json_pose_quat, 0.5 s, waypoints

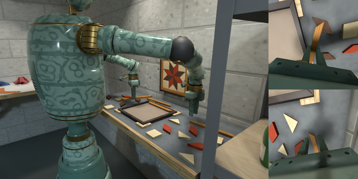R 497 -375 917, 0 0 -100, 100 7 0, 31. L 407 41 923, 1 0 -100, 38 92 0, 19. Base. Camera -226 -869 1275, 55 79 -26, 81 -58 -2
{"right": {"position": [0.497, -0.375, 0.917], "rotation": [0.000, -0.680, -0.733, -0.003], "gripper": 0.031}, "left": {"position": [0.407, 0.041, 0.923], "rotation": [0.003, 0.195, 0.981, 0.000], "gripper": 0.019}, "base": [0.000, 0.000, 0.000]}

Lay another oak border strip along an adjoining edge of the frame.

{"right": {"position": [0.498, -0.452, 0.901], "rotation": [-0.002, -0.673, -0.740, -0.001]}, "left": {"position": [0.361, -0.018, 0.910], "rotation": [-0.001, 0.006, 1.000, -0.002], "gripper": 0.016}}
